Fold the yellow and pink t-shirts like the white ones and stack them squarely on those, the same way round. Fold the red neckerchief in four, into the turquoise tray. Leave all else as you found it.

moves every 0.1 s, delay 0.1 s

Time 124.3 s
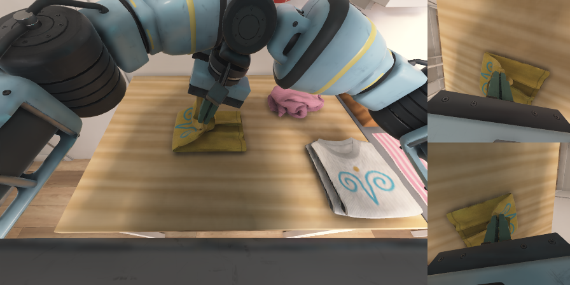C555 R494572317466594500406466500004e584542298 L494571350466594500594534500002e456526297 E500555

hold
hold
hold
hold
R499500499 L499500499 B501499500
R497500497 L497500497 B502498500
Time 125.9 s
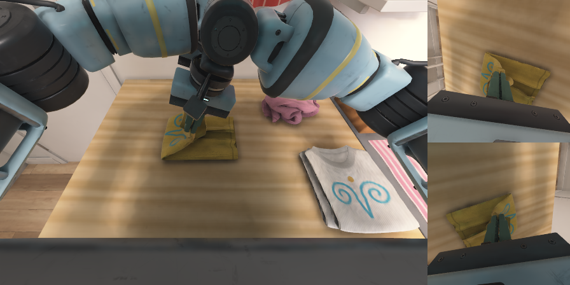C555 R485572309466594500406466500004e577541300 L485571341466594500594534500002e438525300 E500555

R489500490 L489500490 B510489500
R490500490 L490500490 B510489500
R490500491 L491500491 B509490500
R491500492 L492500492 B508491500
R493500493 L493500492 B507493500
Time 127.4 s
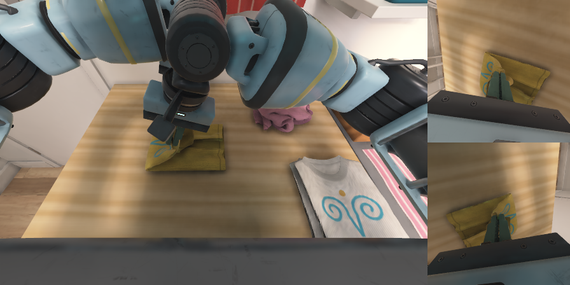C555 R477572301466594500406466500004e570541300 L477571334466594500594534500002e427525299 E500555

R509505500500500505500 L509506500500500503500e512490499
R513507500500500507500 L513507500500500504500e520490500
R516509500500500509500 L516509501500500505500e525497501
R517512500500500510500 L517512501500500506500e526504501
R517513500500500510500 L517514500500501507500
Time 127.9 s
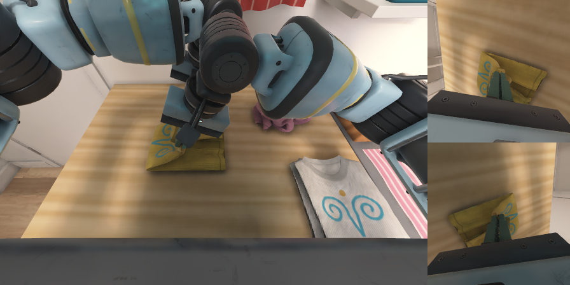C555 R482575301457590500410457500004e580547298 L482574334461592500592539500002e435522299 E500555

R516514500500500511500 L517515500500501507500
R516515500500500512500 L516515501500500507500
R516516499500500513500 L515515501500500508500
R514517499500500513500 L514516501501500508500
R513517500500500512500 L513518501501500507500
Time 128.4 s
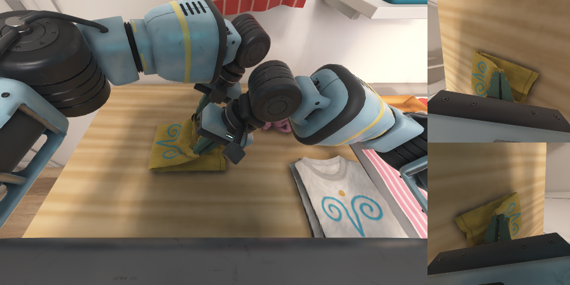C555 R491584301439579500421439500004e598561289 L491582334449586500586551500002e451528299 E500555

R512518500500500508500 L512518501500500504500
R512518499500500504500 L511518501500500502500
R510517499 L510517501
R507515500 L508515501
R504511500 L505511501
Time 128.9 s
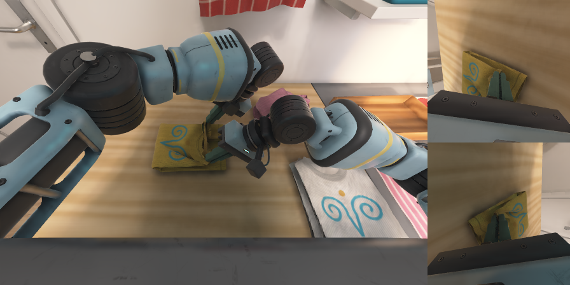C555 R498594300429571500429429500004e609571279 L498593335443582500582557500002e464536296 E500555

R503507500 L502507500e502509500
R502503500 L501503500
hold
hold
hold
hold
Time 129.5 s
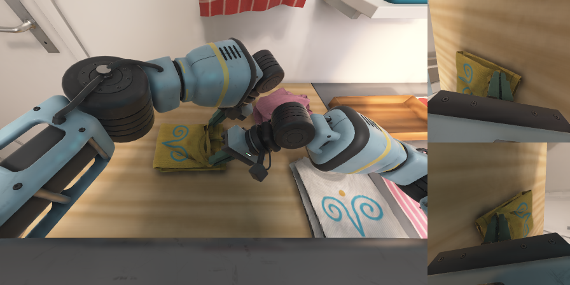C555 R499596300429571500429429500004e610571278 L499595335443582500582557500002e464538296 E500555

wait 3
R500500500500500500508 L500500500500500501510
L500500500500500500504
R500500500500500500510 L501500500500500500505
R500499500500500499505 L501499500500500499500
R501498500500500498500 L501499500500500498512
R503497500500500497500 L502498500500500497500
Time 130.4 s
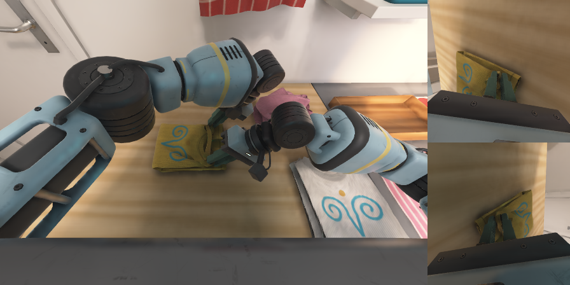C555 R499596300430571500429430500015e610571278 L499595335443582500582557500010e464538296 E500555

R504497500500500495508 L504498500500500496503e497494501
R508497500500500493500e500488506 L508498500500500493500
R511497499500500490506e500484508 L511497501500500491500
R515497500500500487500 L514496500500500490500
R516497500500500485504 L516495500500500488505
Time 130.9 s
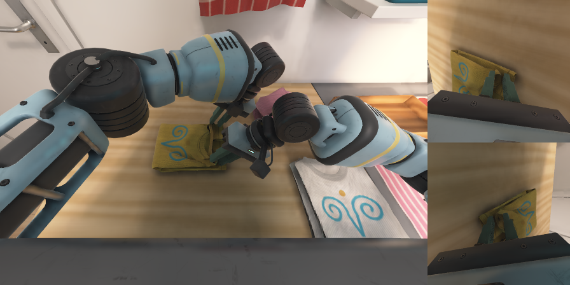C555 R503594300440580500420440500021e609564282 L503593335454589500589546500019e462536297 E500555

R513495500500500484500 L514495500500500488500
R509495499500500485505 L510495500500500488506
R506494500500500485500 L507493500500500489500
R505492501500500485506 L504492500500500489506
R504491501500500486500 L504491499500500489500
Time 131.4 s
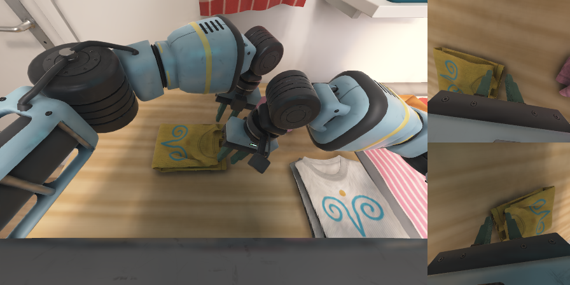C555 R509591300465594500406465500035e602554289 L510590335474596500596526500035e454534299 E500555

R503491500500500486505 L503490499500500489505
R502489500500500486500 L502489499500500490500
R500488500500500486504 L500489500500500490503
R497489500500500488500 L497489500500500491500
R494490500500500490500 L494490500500500492500e481495502
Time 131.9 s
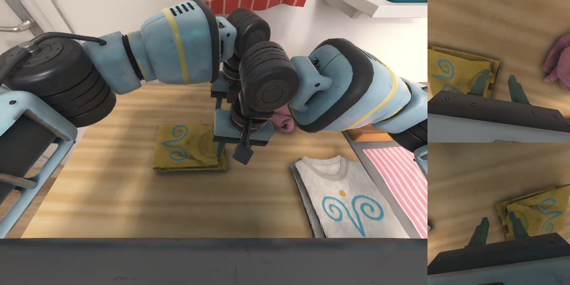C555 R510585300490599500401490500045e590544296 L510584334493600500600507500044e443533300 E500555

R494492500500500492500 L494492500500500495500
R496495500500500495500 L496495500500500497500
L498498500
hold
R500500500
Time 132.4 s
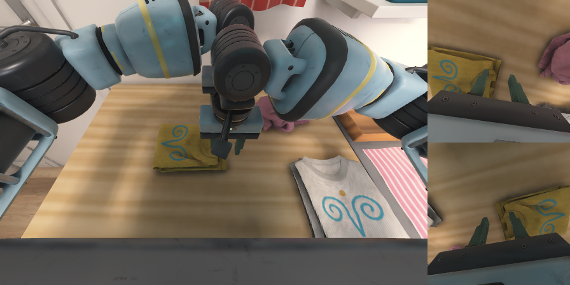C555 R508582300500600500400500500045e584541297 L508581334500600500600500500044e439532300 E500555

hold
R499500500
R497500500 L498500500
R495501500 L495501499
R490503500 L490504499
R486506501 L486506500
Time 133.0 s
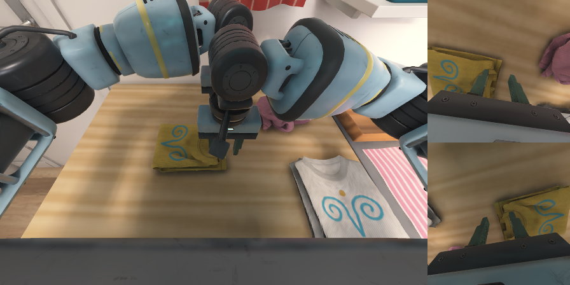C555 R507582300500600500400500500045e583541298 L507581334500600500600500500044e438532300 E500555

R483508501 L483508499
R483510500 L483510499
R485512500e486502502 L486512499
R488513500 L488513499
R491514501500500500500 L490514499
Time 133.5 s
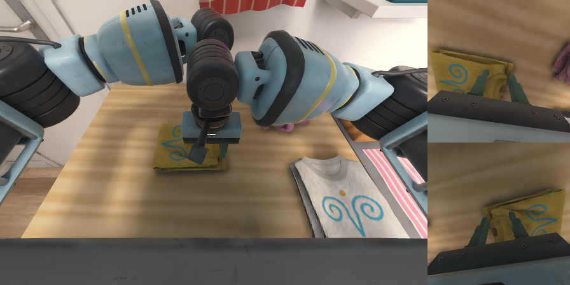C555 R498588301500600500400500500045e574543299 L499587334500600500600500500044e428536300 E500555

R493516500 L492516499
R496518500 L495518499
R498519500 L498518499
R499517500 L499517499
R500514500 L499514500
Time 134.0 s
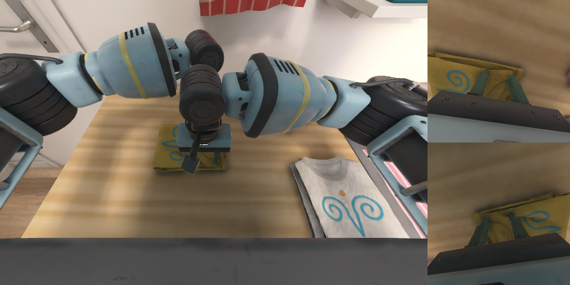C555 R496597301500600500400500500045e572549299 L496596333500600500600500500044e425541300 E500555

R500510500500500500497 L500510500
R500507500500500500496 L500507500e500500500
R500505500500500500490
hold
R501504500499500500509 L500503501
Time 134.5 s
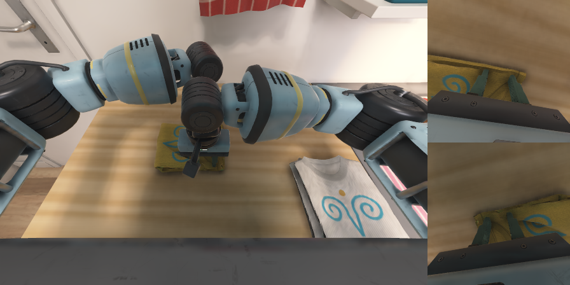C555 R495600301500600501400500500035e572550299 L495599333500600500600500500044e425542300 E500555

hold
hold
hold
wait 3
R500504500500500500495 L499503500500500500494
R499504500500500500490 L499504500500500500490
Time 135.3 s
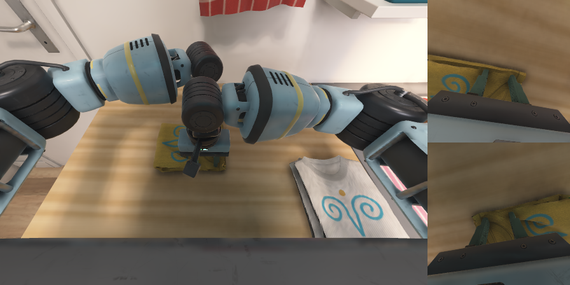C555 R495600301499600500400499500043e572550299 L495599334500600500600500500044e426542300 E500555

L498504500
R498504500499500499494 L498503500500500500494
L498503501
R498504500499500500495 L498503501499500500494
R498504500 L498503500
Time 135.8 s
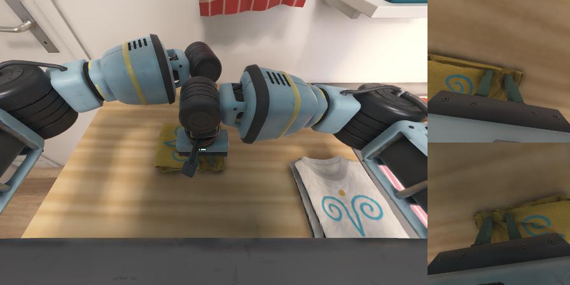C555 R495600301500600500400500500025e571550299 L495599334500600500600500500024e425542300 E500555

R498504500500500500494 L498504500500500500495
R498504499 L497504500
R498504499499500500494 L497504500500500500494
R498504500
R498504500499500500495 L498504500499500500494
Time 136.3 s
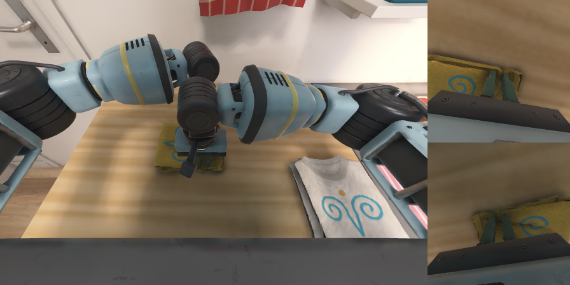C555 R494600301500600500400500500015e571550299 L494599334500600500600500500015e424542300 E500555

R497504500 L497504500
R497504500500500500495 L497504500500500500496
L497504500
R498504499 L497504501
L496504501
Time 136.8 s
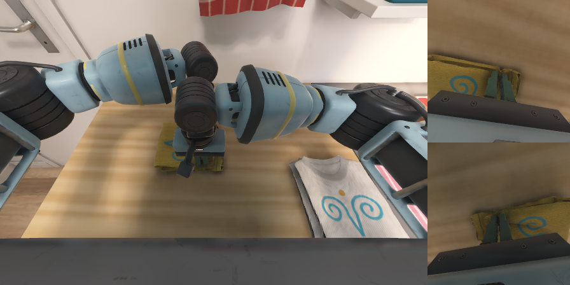C555 R493600301500600501400500500006e569550299 L493599334501600500600499500008e423542300 E500555

R498504500
R498504500
hold
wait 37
R498502499 L497503500
R498500499 L497500500
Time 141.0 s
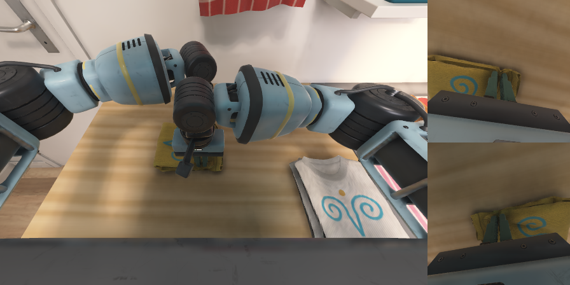C555 R492600301500600501400500500006e569550299 L492599333501600500600499500008e422542299 E500555

R497496500 L497495501
R497491500499500500490 L497491501
R497486499 L496486500
R496483499 L496483500
R496482500e496488501 L497482500
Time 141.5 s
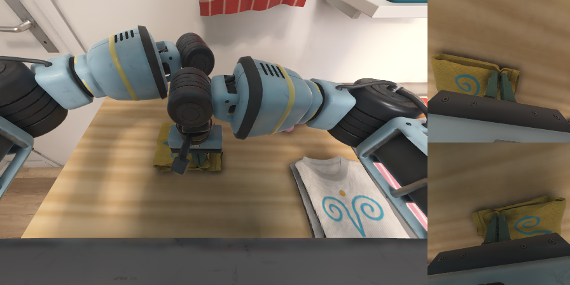C555 R491594301500600500400500500003e567547300 L491593333500600500600500500008e421539299 E500555

R497483500e497487501 L497483500
R497485500 L497484500
R497487499 L497487500
R497491499 L498491500
R499495500 L499495500
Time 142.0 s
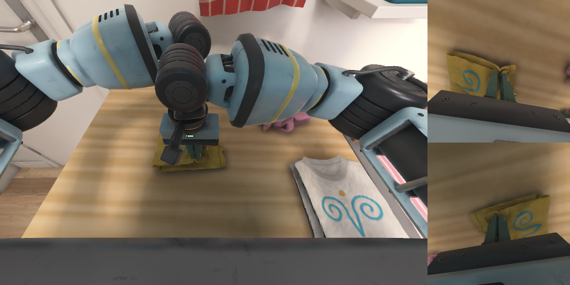C555 R489587301500600500400500500003e565543300 L489586333500600500600500500008e420536299 E500555

L500497501
L500499501
R500500500 L500500500
hold
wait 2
R500502500 L501502500
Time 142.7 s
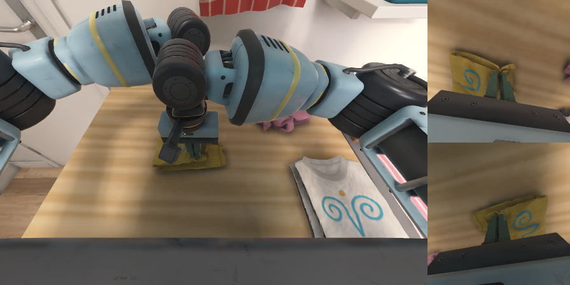C555 R489586301500600500400500501003e565542300 L489585333500600500600500500008e420535299 E500555

R501504500 L501504500
R502507500 L502508500
R503509500 L503511500
R503511500 L504513500
R504512500 L504515500e504504501
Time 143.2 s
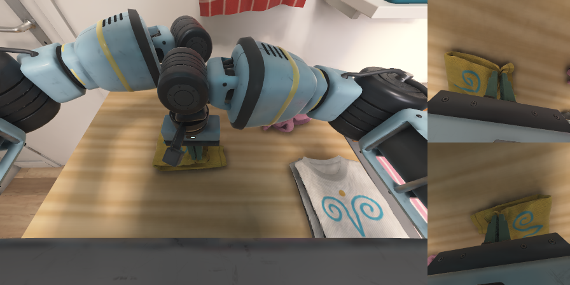C555 R490590301500600500400500501003e566544300 L490590333500600500600500500008e421538299 E500555

R505512500 L505515500
R505511500500500500510 L504515500
R506510500500500500509 L503515500
R506508500500500500516 L503514500
R505505500 L502509500
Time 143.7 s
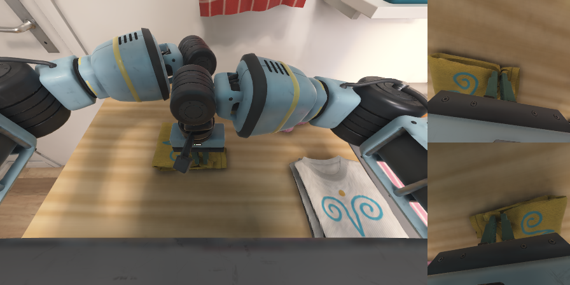C555 R493596301500600500400500500014e570548299 L493597333500600500600500500008e423541299 E500555

R504501500500500500527
R502499500
R501498500500500500512
R501497500
R501496500500500500503
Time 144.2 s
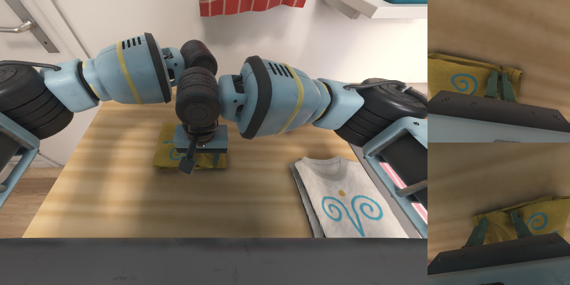C555 R494596301500600500400500500053e571548299 L493598333500600500600500500008e423542299 E500555

R501496499
hold
R500499500
hold
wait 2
R499502501
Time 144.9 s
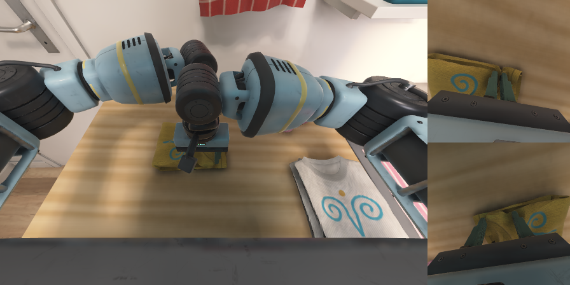C555 R495594301500600500400500500056e571547299 L493598333500600500600500500008e423542299 E500555

R498504502
R496507503
R496510504
R498512502
R499512501
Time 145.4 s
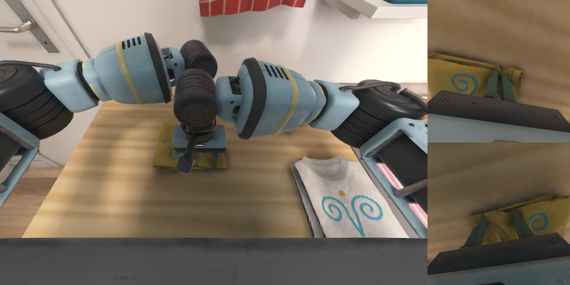C555 R493598302500600500400500500056e570549299 L493598333500600500600500500008e423542299 E500555

R500510500
R500507500
hold
hold
R500504500500500500495
hold
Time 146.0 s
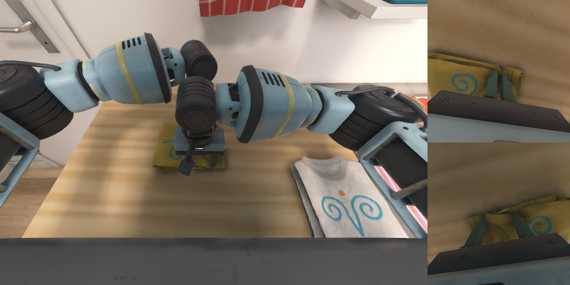C555 R493601302500600500400500500056e570551299 L493598333500600500600500500008e423542300 E500555

R500504500
hold
R500504500499500499494
hold
R500504500500500499495
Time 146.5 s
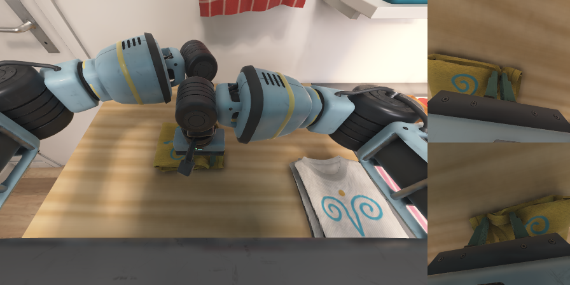C555 R492601302499600500400499500046e569551299 L493598333500600500600500500008e423542300 E500555

hold
R500504500500500499494
hold
R500504500499500500494
hold
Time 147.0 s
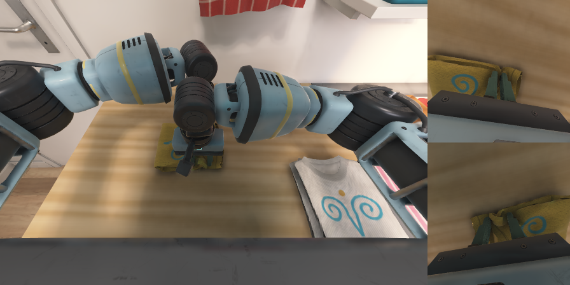C555 R492601302500600501400500500031e569551299 L493598333500600500600500500008e423542300 E500555

R500504500499500499494
R499504500
R499504500500500499494
hold
R500504500500500500494
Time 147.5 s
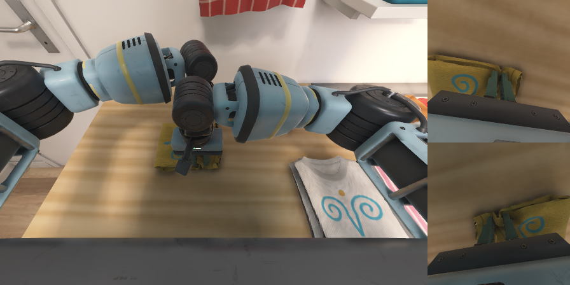C555 R492601302500600500400500500021e568551299 L493598333500600500600500500008e423542300 E500555

R499504500
R499504500499500499493
hold
R499505499500500500495
R499504499500500500500
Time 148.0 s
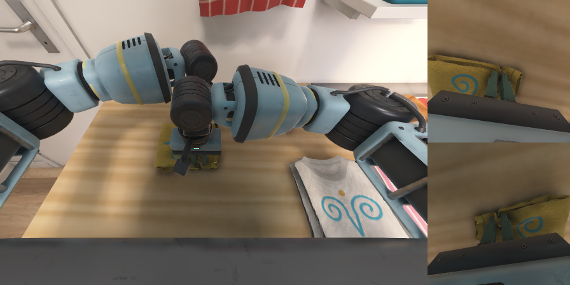C555 R491600302500600500400500501011e568551299 L493598333500600500600500500008e423542300 E500555

R500504499499500500495
R499505499499500500495
R499505499499500500495
hold
hold
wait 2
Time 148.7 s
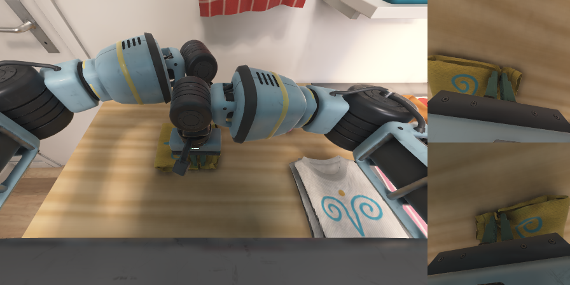C555 R491601302500600501400500501010e567551299 L493598333500600500600500500008e423542300 E500555

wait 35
R499502499 L500499501
R499500499 L500497501
R499495499e499494501 L499494500
R499490499 L498491500
R499486499 L497487500
R498483499 L497485501
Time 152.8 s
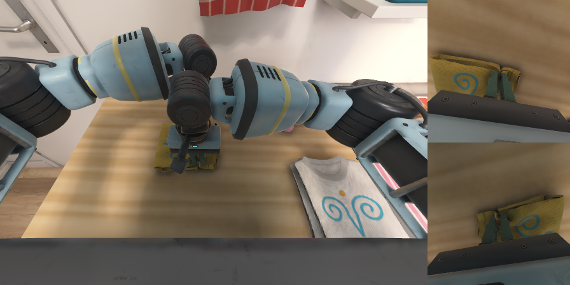C555 R490597302499600500400499501010e567549300 L492595333500600500600500500008e422541299 E500555

R497482499 L497485500
R496483500 L496486500
R496484500 L495486500
R495484500 L494485500
R494485500 L492485500e493490498
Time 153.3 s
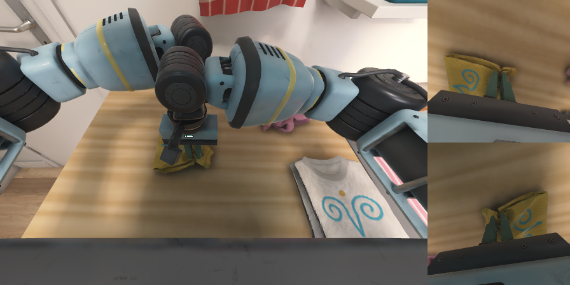C555 R488587302499600500400499501010e564543300 L490586333500600500600500500008e420536299 E500555

R493486500 L491486500e493489498
R491485499 L490486500
R490486500 L489486500
R490488500 L489487500
R491490500 L490489500
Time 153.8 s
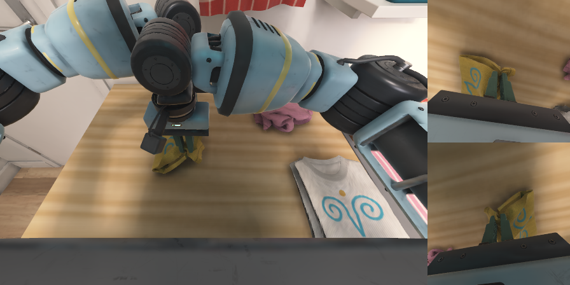C555 R483580302500600500400500501010e559539300 L484578333500600500600500500008e415531297 E500555

R494493500 L493493500
R496496500 L496496500
R498498500 L498498500
hold
hold
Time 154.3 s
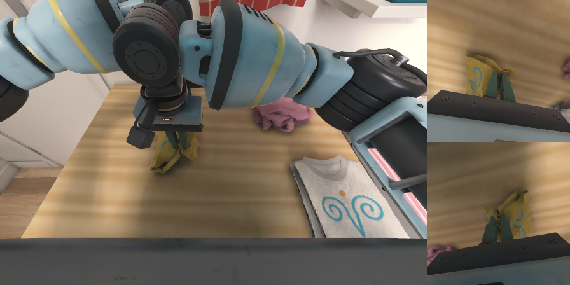C555 R481577302500600500400500501010e557537300 L482576333500600500600500500008e414531297 E500555

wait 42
R500498500 L500498500
R500492500e498499499 L500492500e502506501
R500484500e496498498 L500484500e504507501
R500478500501499499500e495495497 L500478500e506503500
R500476500e495491496 L500476500e506496499
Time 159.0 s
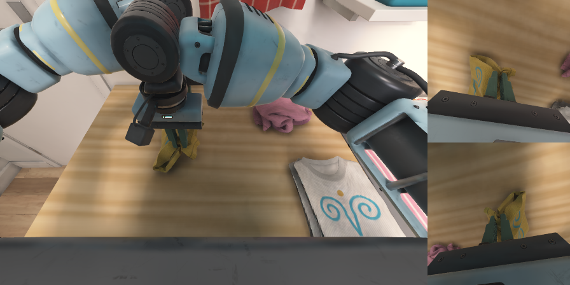C555 R481576302500600500400500501010e556539300 L482574334500600500600500500008e415535298 E500555

R500477500e497487496 L500477500501500500500e505491498
R500478500e498486496 L500477500e505487498
R500479500e499485496 L500478500e505486498
R500479500e499485496 L500480500e504486497
R500479500e499485496 L500480500e504485497
